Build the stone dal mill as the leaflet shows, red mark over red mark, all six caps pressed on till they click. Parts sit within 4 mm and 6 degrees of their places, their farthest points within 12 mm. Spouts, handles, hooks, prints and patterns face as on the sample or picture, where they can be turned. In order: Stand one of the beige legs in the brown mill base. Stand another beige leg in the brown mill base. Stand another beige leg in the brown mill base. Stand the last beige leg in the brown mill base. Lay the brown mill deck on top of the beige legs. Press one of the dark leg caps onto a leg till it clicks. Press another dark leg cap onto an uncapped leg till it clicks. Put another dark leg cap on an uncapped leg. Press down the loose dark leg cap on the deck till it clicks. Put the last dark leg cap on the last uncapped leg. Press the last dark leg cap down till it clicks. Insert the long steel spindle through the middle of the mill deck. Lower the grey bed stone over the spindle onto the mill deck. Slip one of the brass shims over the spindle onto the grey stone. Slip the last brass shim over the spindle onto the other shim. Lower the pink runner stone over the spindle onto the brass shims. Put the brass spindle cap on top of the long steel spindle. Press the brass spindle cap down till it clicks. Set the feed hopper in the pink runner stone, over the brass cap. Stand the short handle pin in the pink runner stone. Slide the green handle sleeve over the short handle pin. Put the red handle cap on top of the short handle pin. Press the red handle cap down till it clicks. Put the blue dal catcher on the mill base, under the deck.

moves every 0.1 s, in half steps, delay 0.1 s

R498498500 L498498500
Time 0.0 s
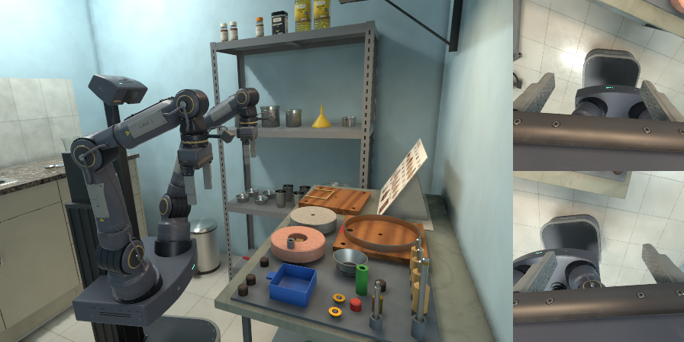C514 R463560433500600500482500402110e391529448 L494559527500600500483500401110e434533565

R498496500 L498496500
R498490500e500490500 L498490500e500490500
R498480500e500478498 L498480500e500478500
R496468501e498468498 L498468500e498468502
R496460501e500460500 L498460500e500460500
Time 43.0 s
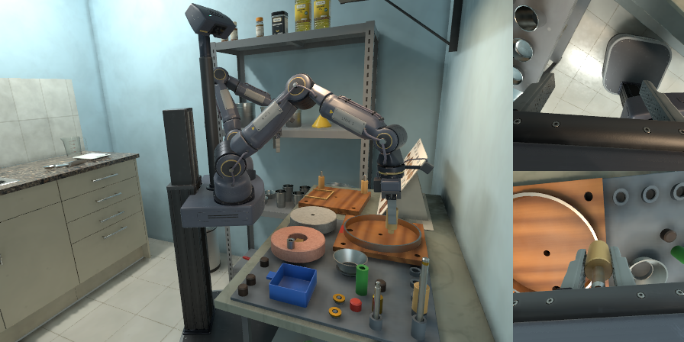C514 R594588446508600496458500409029e538496497 L526572641500600500506500400110e456478642

R502486608500496500500e478474562
R503490609500494500500e480478562
R503492609e479484561
R501496609501496502500e483490558
R502498610501496502500e483492558
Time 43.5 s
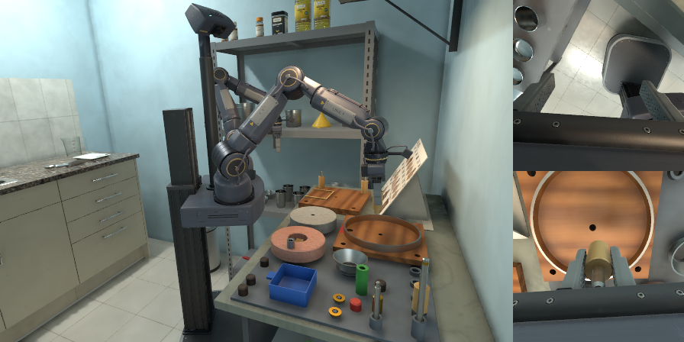C514 R595585474508600496462499408029e532490513 L526572641500600500506500400110e456478642

R503502609502496499500e484496557
R503508609502496499500e484502557
R501514606500494500500e489506557
R501516606500494500500e491510556
R501522606e492514555
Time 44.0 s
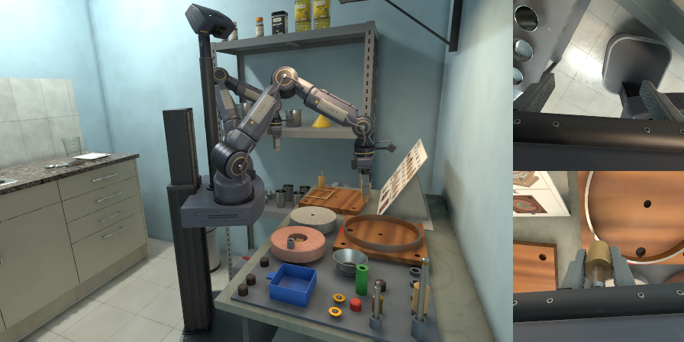C514 R596587502508600497466499406029e528489529 L526572641500600500506500400110e456478642

R502526603502496499500e496520553
R503530598
R502534589500496500500
R501536568500496500500
R501536549
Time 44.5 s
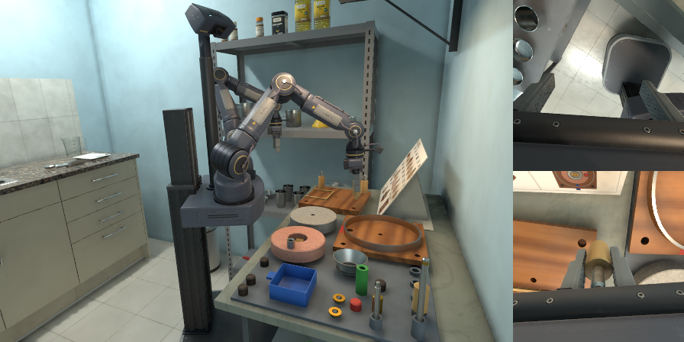C514 R597594528508600497469499405029e526494542 L526572642500600500506500400110e456478642

R500532526
R498524508
R498512501
hold
hold
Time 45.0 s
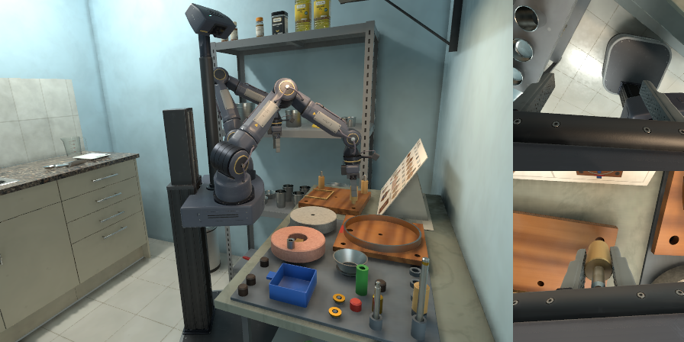C514 R597602536508600497470500405029e528499546 L526572642500600500506500400110e456478642

hold
hold
R497500495
hold
hold
R498498497
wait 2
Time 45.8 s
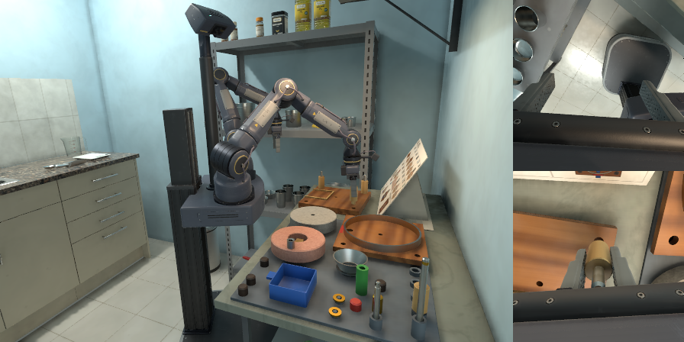C514 R597602535508600497470500405029e528498546 L526572642500600500506500400110e456478642

R499506498
R499512498
R499516498
R499514498
R499514498
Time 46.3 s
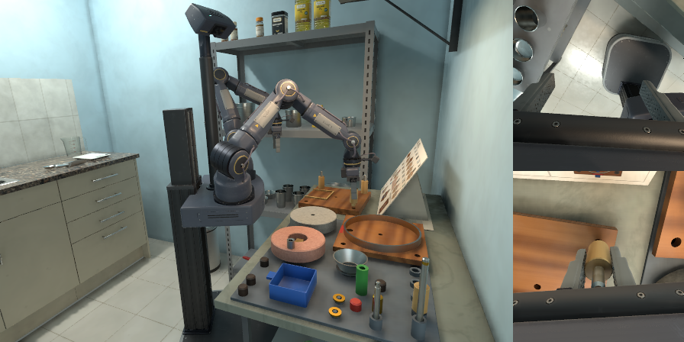C514 R597605535508600497470500405029e529500546 L526572642500600500506500400110e456478642

R499512498
R499514498
R497514499
R497516499
R496522498
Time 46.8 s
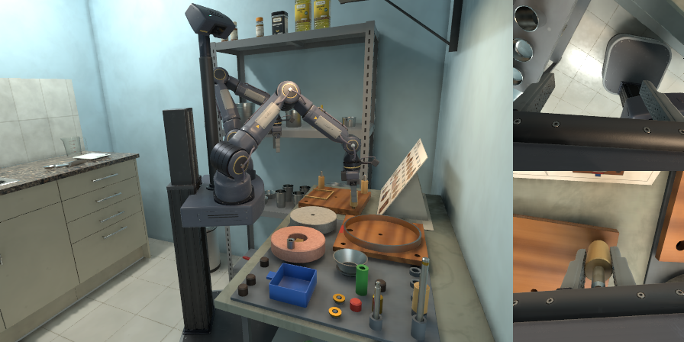C514 R597608535509600497470500405029e531501546 L526572642500600500506500400110e456478642

R498524497
R498524497
hold
R496514498
hold
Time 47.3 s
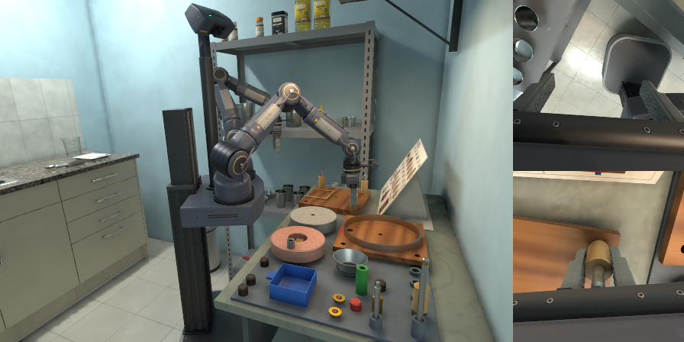C514 R597611535509600497470500405029e532503546 L526572642500600500506500400110e456478642

hold
R496508498
R496504498e500506504
R496500498e499504506
R496498498501500502513
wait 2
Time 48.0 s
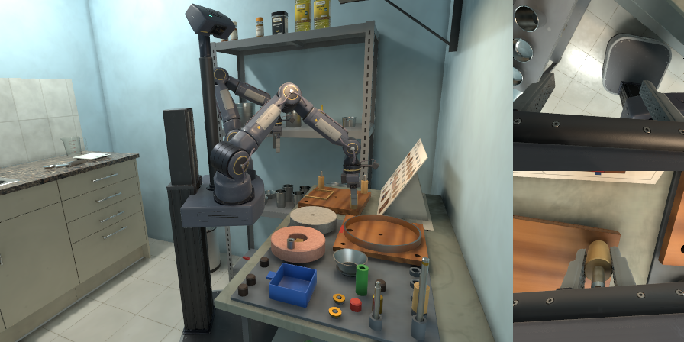C514 R597611535508600497470500405029e532503547 L526572642500600500506500400110e456478642

hold
hold
R497496499
hold
R499488498
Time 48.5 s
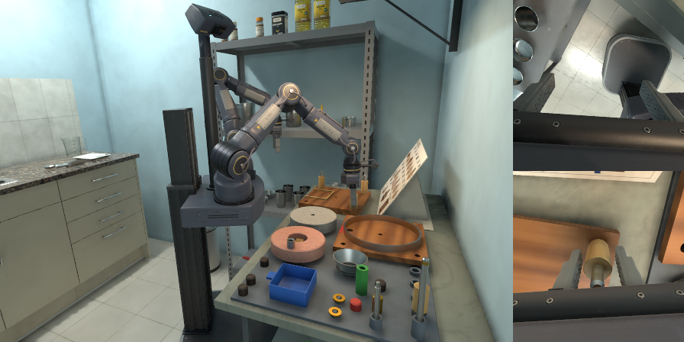C514 R597610535508600498470500405042e532503547 L526572642500600500506500400110e456478642

R499474498
R499452498
R498432497
R497414495
R497410488500502500500
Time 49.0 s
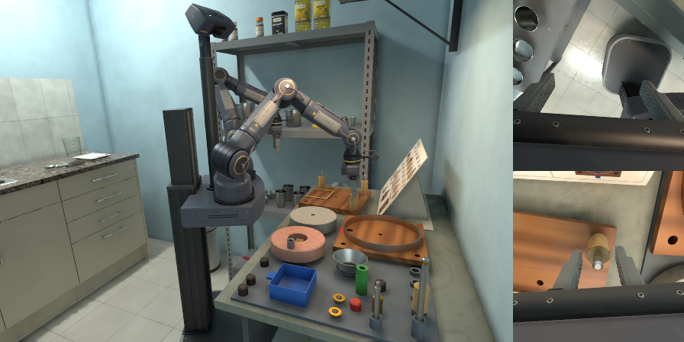C514 R597599535508600498470500405042e528498546 L526572642500600500506500400110e456478642

R496422467499506498500e473468487
R495440439499512498506e482474479
R492466413499516498500e494480468
R490488392498520497500e506484461
R491498382498522497500e511488457
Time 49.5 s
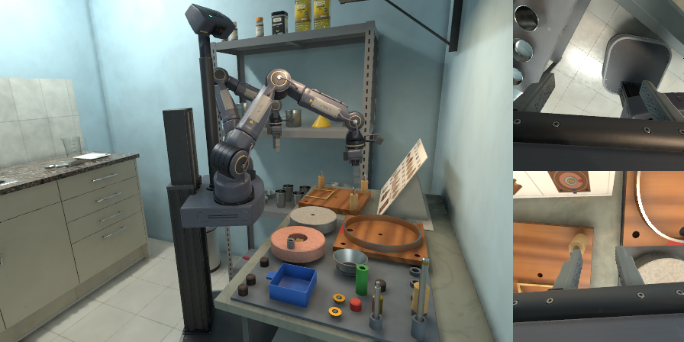C514 R596584521509600496461500408042e522490540 L526572642500600500506500400110e456478642

R490500383498522497500e515492457
R490500383498520497500e516496454
R490498383498520497500e517498456
R490498383498522497500
R491498385498522497500
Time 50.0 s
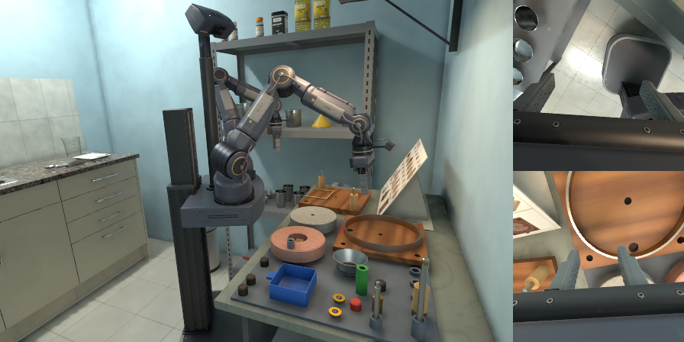C514 R594584491511599493445500417048e526488528 L526572641500600500506500400110e456478642

R490498381497522495500
R491498382497522495500
R490498383496522498500e525514451
R489498386496520498500e526520452
R490498383496520498500e526522448
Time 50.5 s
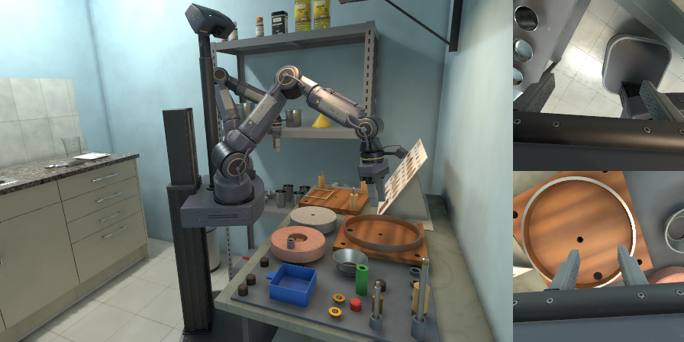C514 R592584461512599488429500429048e531489515 L526572641500600500506500400110e456478642

R490498383498522497500e526524443
R490498383498522497500
R488500382495522496500
R490498383495522496500
R488498384496522498500
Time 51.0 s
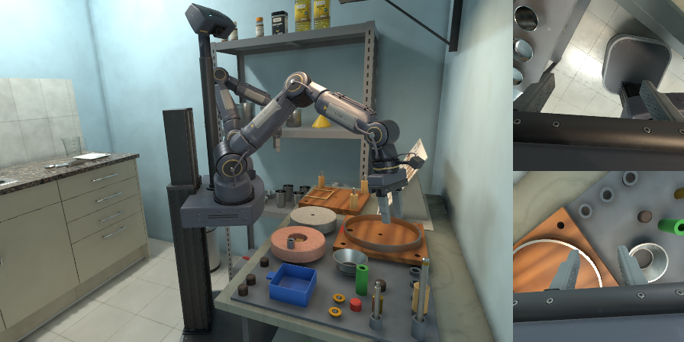C514 R589584431511598483417500444048e538496500 L526572641500600500506500400110e456478642

R490498383496522498500
R490498383496522498500e519552429
R489496386496520498500e513556428
R488498389496520498500
R488504399496518498500
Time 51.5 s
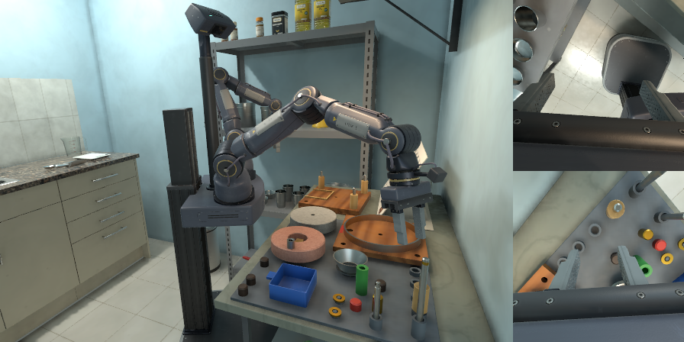C514 R587584401509597478408500461048e542508481 L526572641500600500506500400110e456478642

R491512418496516498500
R495516451496510498500
R497516476
R498510494
hold
